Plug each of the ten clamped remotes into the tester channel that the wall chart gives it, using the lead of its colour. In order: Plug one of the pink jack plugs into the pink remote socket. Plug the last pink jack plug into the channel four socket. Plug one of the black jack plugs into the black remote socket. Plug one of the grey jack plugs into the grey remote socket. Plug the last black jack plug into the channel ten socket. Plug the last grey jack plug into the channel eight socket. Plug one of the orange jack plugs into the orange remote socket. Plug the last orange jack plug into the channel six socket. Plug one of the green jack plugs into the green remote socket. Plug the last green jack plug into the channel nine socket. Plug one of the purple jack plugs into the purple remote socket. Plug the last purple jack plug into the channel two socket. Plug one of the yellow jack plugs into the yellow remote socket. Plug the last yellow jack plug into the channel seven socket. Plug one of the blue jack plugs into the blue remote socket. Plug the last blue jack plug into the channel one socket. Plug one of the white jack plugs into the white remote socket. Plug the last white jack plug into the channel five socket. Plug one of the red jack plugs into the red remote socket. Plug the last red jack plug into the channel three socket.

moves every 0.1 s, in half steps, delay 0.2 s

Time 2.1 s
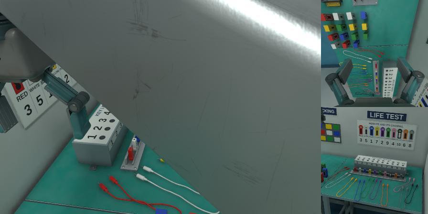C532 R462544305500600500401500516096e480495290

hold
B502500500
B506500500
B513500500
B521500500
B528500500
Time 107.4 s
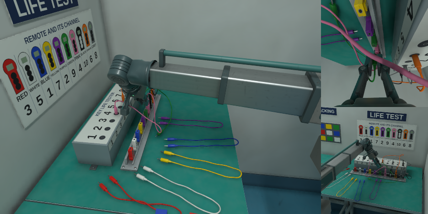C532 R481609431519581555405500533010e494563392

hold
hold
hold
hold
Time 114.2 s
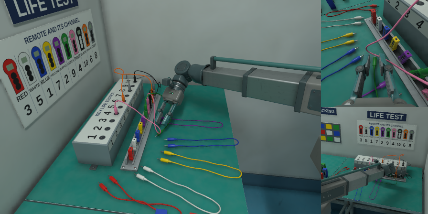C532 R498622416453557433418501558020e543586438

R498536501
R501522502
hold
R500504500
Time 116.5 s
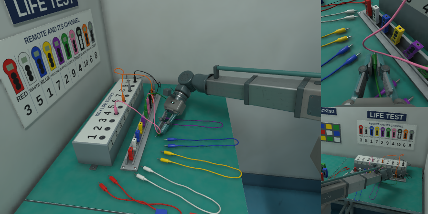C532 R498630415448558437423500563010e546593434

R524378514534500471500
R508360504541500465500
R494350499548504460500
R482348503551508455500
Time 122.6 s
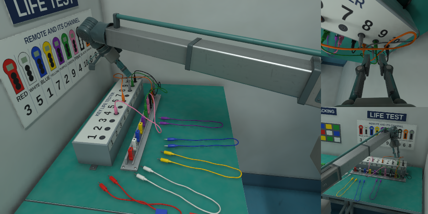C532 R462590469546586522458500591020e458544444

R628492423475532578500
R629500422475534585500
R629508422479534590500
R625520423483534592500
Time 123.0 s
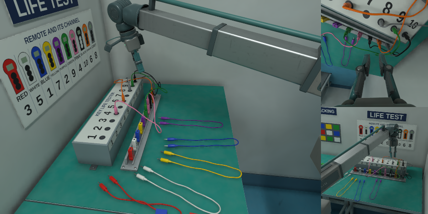C532 R480584458515599505471500596020e492532442

R614544429489534590500
R601568434492534587500
R581594447496532579500
R564608458499528574500
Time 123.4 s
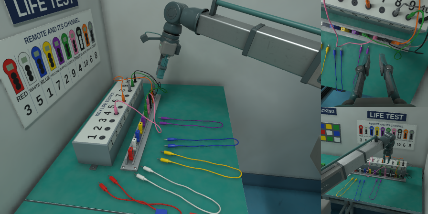C532 R501587445465593496490500600020e540538432

R545608470502524562500
R534598481504520548500
R523578487503514533500
R515558493503510523500
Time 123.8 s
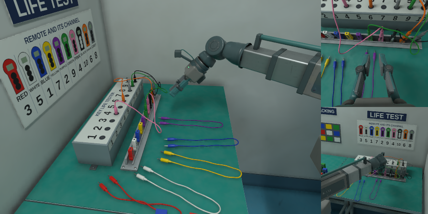C532 R513603437429570504507501600020e571564418

R509534495
hold
hold
hold
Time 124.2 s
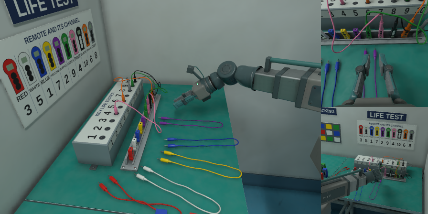C532 R516614436418557510513501599020e580579412

hold
R477508503
R456518506502500499500
R436536509502502499500
R433552509503502498500
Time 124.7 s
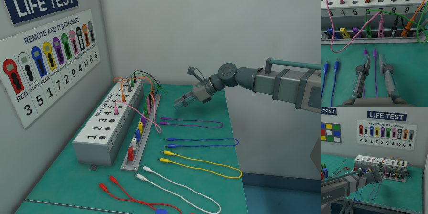C532 R515615436418557510514501599020e580580412

R449562506
R470564503
R487554500
R497542500
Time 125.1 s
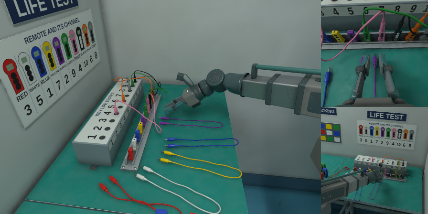C532 R505622437419557512514500599020e570586414

R500524500
hold
hold
hold
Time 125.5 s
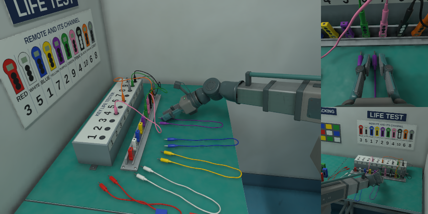C532 R504630437419557512514500599020e568593414

R500500500500500500479
hold
hold
hold
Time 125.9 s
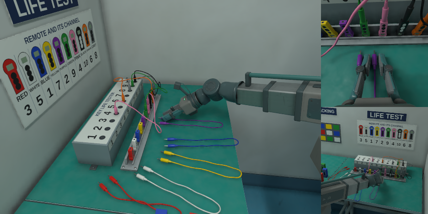C532 R504630437419557512514500599016e568593414

hold
hold
R500496500499500498500
R500478500499500496500
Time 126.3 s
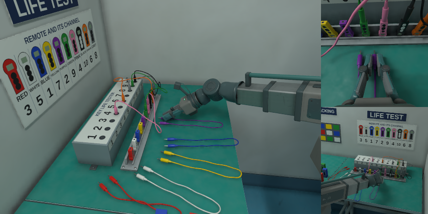C532 R504630437419557512514500599010e568593414

R498454501499500488500
R494428502496500472500
R490408503493498455500
R485392509492492435500
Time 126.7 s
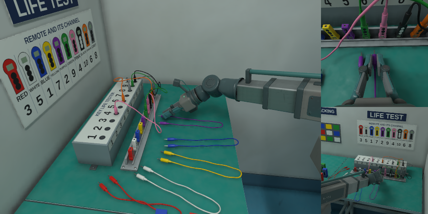C532 R504626437421560512514500599010e568590414

R482382516491484421500
R480380526496470410500
R477386533499460407500
R466400534504450408500
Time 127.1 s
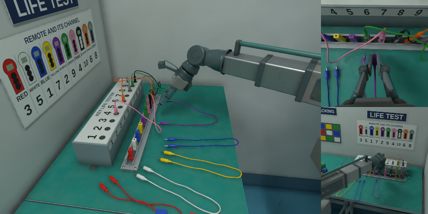C532 R501609438447585505508500600010e554566419

R455418530510444411500
R440442504515442418500
R434464473520442424500
R430482443524440430500
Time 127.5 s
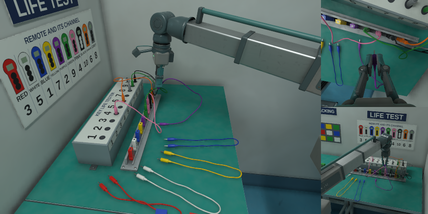C532 R496593444495600500481499598010e523542429

R432496426528438435500
R442508419531438443500
R451522417532438453500
R465546423527436469500
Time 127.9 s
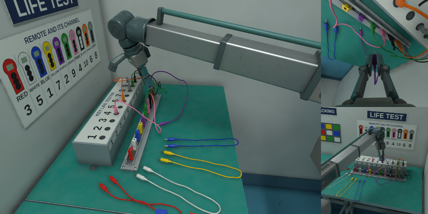C532 R485590435531593519448500586010e492539417

R478570433518436484500
R492584453509444493500
R498584471503456498500
R500570487
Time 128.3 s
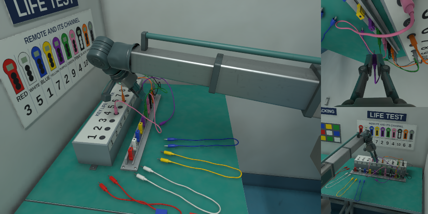C532 R479598423535583544421500562010e482551392

R501556494
R500534497498496501500
hold
hold
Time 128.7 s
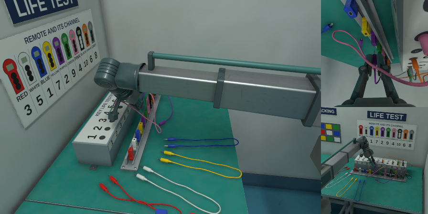C532 R479609421529582550413501549010e486562385

R500500500500500500500
hold
hold
hold
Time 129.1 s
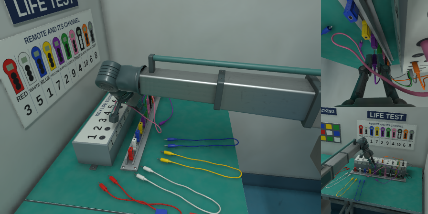C532 R479610420528582550413500549010e487564385

R500502500
R500506500
R498510501
R498512501
R500512500
R500512500
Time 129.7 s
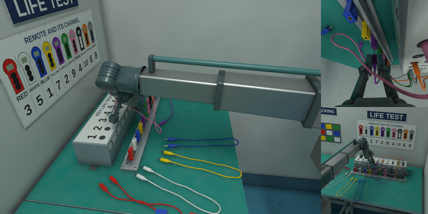C532 R479611420528582550413501549010e487565385

R500514500
R500514500
R500516500
R500518500
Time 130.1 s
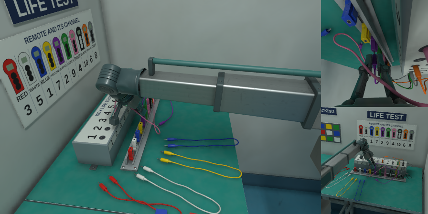C532 R479613420528582550413501549010e487566385

R500520500
R500520500
R500524500
R498526501
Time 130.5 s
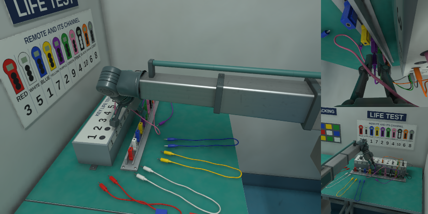C532 R479614420528582550413500549010e487568385

R498526501
hold
hold
hold
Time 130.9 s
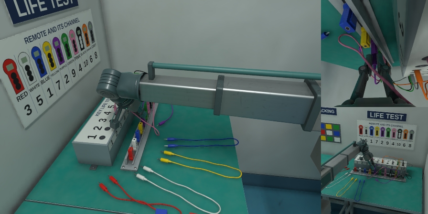C532 R479616420529581551413500549010e486569385

hold
R498510501
R498502501497500500510
R498500501
R500500503498500501500
R503496500
R502494499
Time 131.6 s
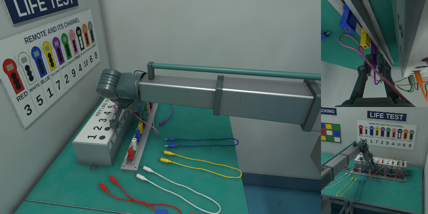C532 R479616420529581550413501549018e486569385

R497476492
R492450486
R491412485
R495384486497500502500
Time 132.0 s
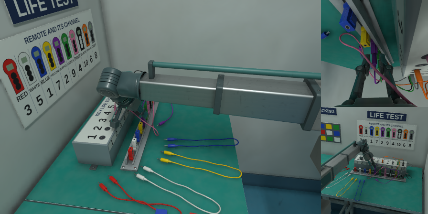C532 R479615420528582550413500549020e487568385

R511370501482504509500
R532376518463510521500
R563414545440516537500
R588454561426518548500
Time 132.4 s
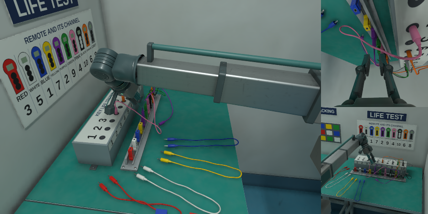C532 R478598418527584548413500549020e486553384

R601488568417520557500
R603508567415522561500
R594534559416522565500
R579560550418522567500
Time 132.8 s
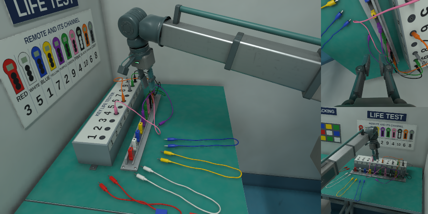C532 R490587427508599511418500557020e507536409

R561584536422522569500
R544598527428520566500
R530598519440518559500
R521590514452516550500
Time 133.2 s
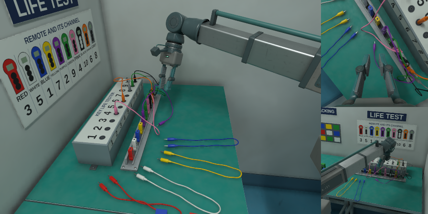C532 R504596435471590467426501567020e539548438

R513572507465512537500
R510554503476508524500
R505534504487504513500
R503516500
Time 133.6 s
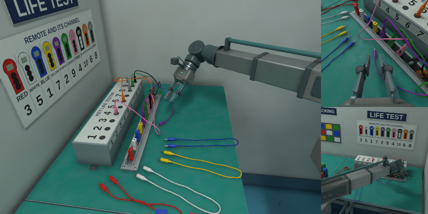C532 R508611438443563447432500573020e557574449

hold
hold
R500500500
hold
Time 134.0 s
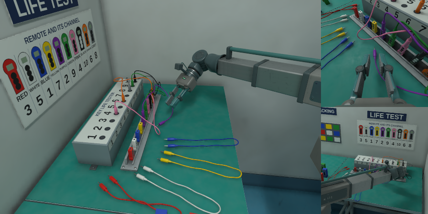C532 R509615438439556445433501575020e560581451

R491504492
R476510478
R460526465503498500500
R450544455503496500500
R457558460
R471564472
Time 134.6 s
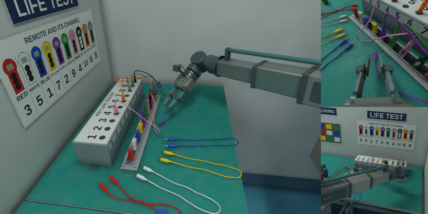C532 R506616436439557445433501574020e557582448

R485558487
R495548496
R499532498
hold
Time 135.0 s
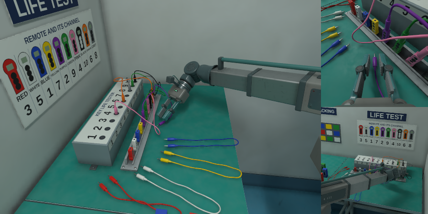C532 R500626430440557444432500573020e552590444

hold
R500502500
hold
hold
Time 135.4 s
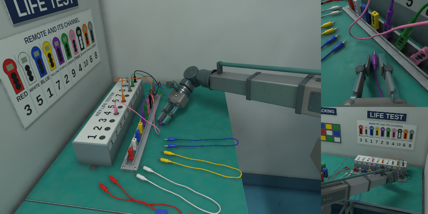C532 R500630430440557444432500573020e552594444

R500500500500500500480
hold
hold
hold
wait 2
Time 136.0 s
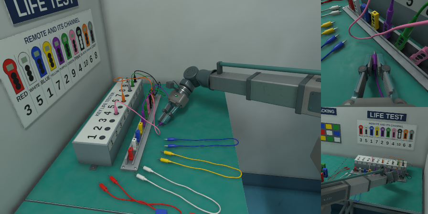C532 R500630430440557444432500573011e552594444

R507490502502500499500
R521474507505500496500
R529446508510500490500
R528418506518500481500
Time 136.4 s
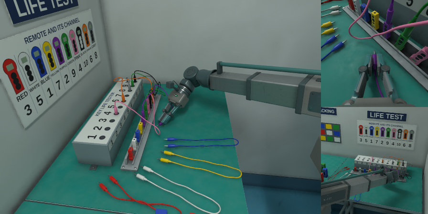C532 R500630430440557444432500573010e552594444

R517390502527498469500
R503368498537498459500
R491356489546496452500
R481350485552494447500
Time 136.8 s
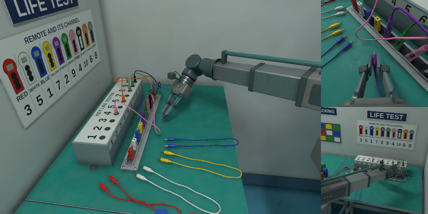C532 R504619431445567450432500573010e553579442

R464358473555492444500
R442374459557490443500
R421400440558488445500
R401428425558486445500
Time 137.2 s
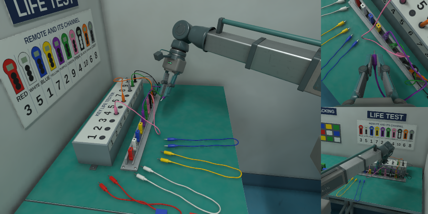C532 R502595429470591470430500571010e538547430

R388454415559486446500
R382472410559486449500
R379486406560484453500
R381492405558484457500
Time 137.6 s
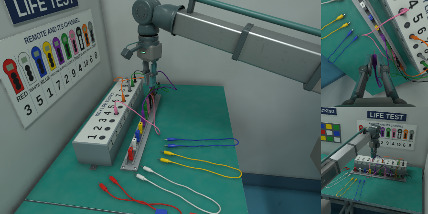C532 R488581418502600502425500566010e509530407

R380500404552482462500
R380506404544484468500
R392530417531484478500
R417566435519484488500
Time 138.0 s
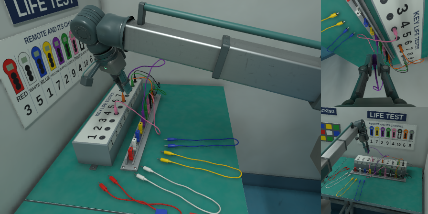C532 R468579403525590535419500558010e478532377

R448594459508486497500
R474600480
R490586490498494501500
R498564497
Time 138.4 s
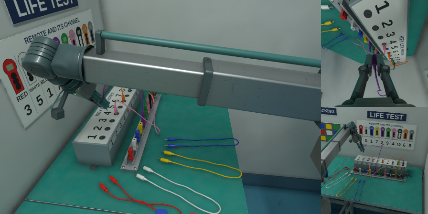C532 R453587391530582550414500551010e460544359

R500544500
hold
R500510500
hold
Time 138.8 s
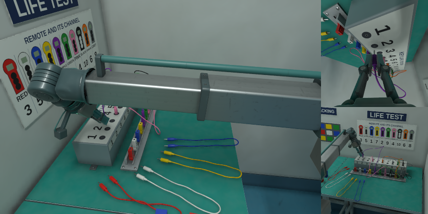C532 R451600389528582550413500549010e460555358

hold
hold
hold
hold
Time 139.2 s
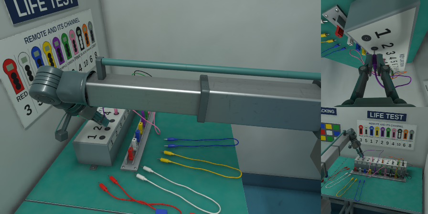C532 R451601389528582550413500549010e460556358

hold
hold
hold
hold
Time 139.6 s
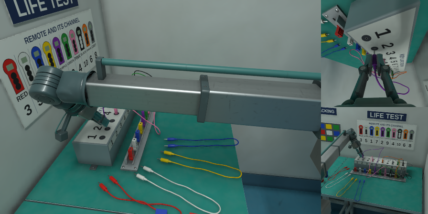C532 R451601389528582550413500549010e460556358

R500502503
R501504504
R501508504
R500510503
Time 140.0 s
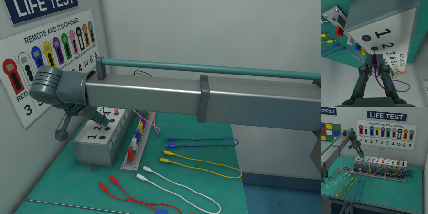C532 R451601390528582550413500549010e460556358

R500514500
R500514500
R500514500
R500514500
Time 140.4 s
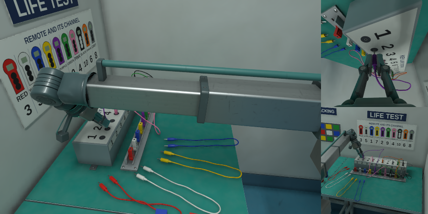C532 R451603390528582550413500549010e460557359

R500516500
R500520500
R500518500
R500522500
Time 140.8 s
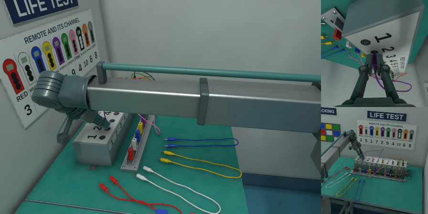C532 R451604390528582550413500549010e460559358

R500526500
R500526500
R500522500
hold
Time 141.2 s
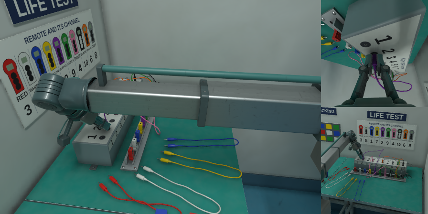C532 R451606390528581551413500549010e460560358

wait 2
R500510500
R501502502497500500510
R501500502
hold
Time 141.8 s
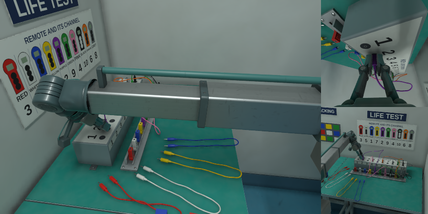C532 R451606390528581551413500549010e460561358

R500498500498500501500
R499494498
R494476492
R492450486
